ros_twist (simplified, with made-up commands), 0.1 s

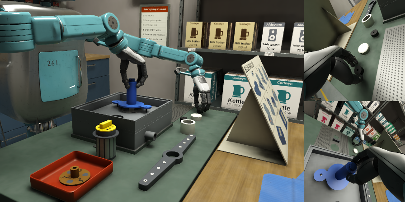R 460 31 165, 0 0 -100, 53 85 0, 24, tips 15 26 124, 25 68 126, 7 60 124. L 616 342 28, 0 1 -100, -77 64 1, 36, tips 14 -21 124, 24 -73 125, 7 -73 125. Base. Camera 932 -725 348, -45 85 -26, 88 47 3

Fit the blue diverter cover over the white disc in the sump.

right_twist: {linear: {x: 0.000, y: 0.010, z: -0.009}, angular: {x: 0.00, y: 0.00, z: 0.00}}
right_gripper: {position: 0.009}
right_thumb: {thumb_x: 0.000, thumb_y: 0.000, thumb_z: 0.000}
right_index: {index_x: 0.000, index_y: 0.000, index_z: 0.000}
right_middle: {middle_x: 0.000, middle_y: 0.000, middle_z: 0.000}
left_twist: {linear: {x: 0.005, y: -0.003, z: -0.022}, angular: {x: 0.00, y: 0.00, z: 0.00}}
left_gripper: {position: 0.036}
left_thumb: {thumb_x: 0.000, thumb_y: 0.000, thumb_z: 0.000}
left_index: {index_x: 0.000, index_y: 0.000, index_z: 0.000}
left_middle: {middle_x: 0.000, middle_y: 0.000, middle_z: 0.000}
cmd_vel: {linear: {x: 0.000, y: 0.000}, angular: {z: 0.00}}
